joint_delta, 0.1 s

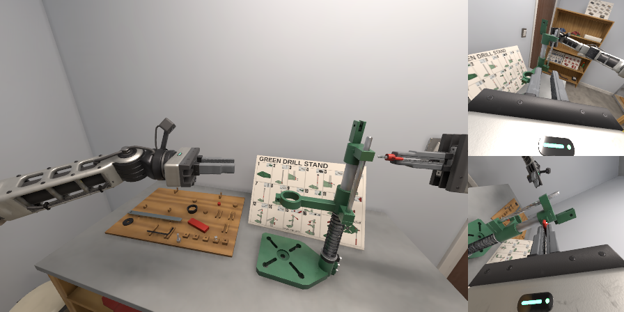R joints 90 42 -79 50 -8 87 -161, 551 -175 388, -9 100 -1, 18 3 98, 5. L joints 58 84 -50 123 -17 29 -70, 417 167 368, 41 -91 -3, -91 -41 0, 20. Torso joints 414. Base. Head 22 20. Camera 126 35 508, 87 36 -34, 38 -92 0

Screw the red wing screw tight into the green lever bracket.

R496501506515496486480496 L499500500500500500499500 B500500500
